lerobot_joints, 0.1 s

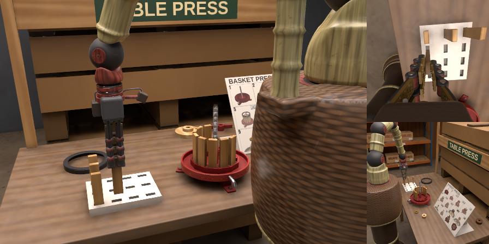R joints -54 28 45 85 0 21 -32, 349 434 148, 1 1 -100, 100 -6 1, 10. Torso joints 420. Base. Camera -479 543 526, 89 -33 -32, -35 -94 -2
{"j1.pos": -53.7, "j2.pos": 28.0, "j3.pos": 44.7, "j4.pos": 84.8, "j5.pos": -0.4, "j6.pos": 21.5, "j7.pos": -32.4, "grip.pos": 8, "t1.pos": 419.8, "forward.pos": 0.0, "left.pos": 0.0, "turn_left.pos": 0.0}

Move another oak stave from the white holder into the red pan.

{"j1.pos": -51.6, "j2.pos": 20.7, "j3.pos": 45.3, "j4.pos": 91.2, "j5.pos": -0.4, "j6.pos": 22.0, "j7.pos": -28.0, "grip.pos": 0, "t1.pos": 419.8, "forward.pos": 0.1, "left.pos": 0.0, "turn_left.pos": 0.0}
